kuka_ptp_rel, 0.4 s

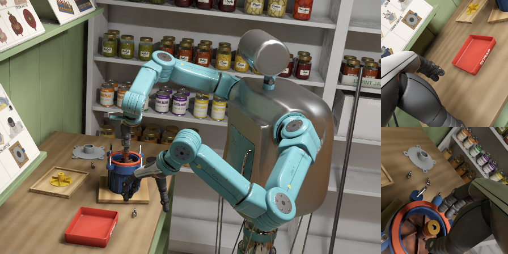R joints 112 19 -112 86 97 -110 164, 485 -188 1047, 0 0 -100, -20 -98 0, 47, tips 15 16 124, 24 77 126, 7 78 126. L joints 60 48 -26 95 77 -90 -15, 528 291 1090, 0 0 -100, -71 71 0, 96, tips 15 12 123, 21 -106 124, 4 -106 125. Torso joints 338. Base. Camera 861 1459 1760, -33 -88 -35, -94 31 9

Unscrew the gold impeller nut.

R: PTP_REL {A1 1.22, A2 -1.53, A3 -5.10, A4 -0.05, A5 2.03, A6 4.71, A7 0.22}
R: GRIP(33.8)
R: SET_thumb({thumb_x 0.1, thumb_y 3.1, thumb_z 0.0})
R: SET_index({index_x 0.0, index_y -7.0, index_z 0.0})
R: SET_middle({middle_x 0.0, middle_y -6.0, middle_z 0.0})
L: PTP_REL {A1 0.26, A2 0.29, A3 -0.36, A4 0.15, A5 0.29, A6 0.19, A7 0.19}
